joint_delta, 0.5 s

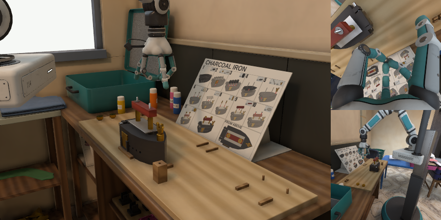R joints -36 28 106 0 45 8, 480 310 218, 0 1 -100, 88 47 1, 12, tips 0 -13 132, 94 -30 143, 8 11 133, -8 11 133, -97 -31 142. Torso joints 768. Base. Camera 398 -746 428, 10 95 -29, 99 -10 -1

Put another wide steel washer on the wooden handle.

R626375675494455404488t500503497i500500500m498497497r502497498l496499497 B500500500
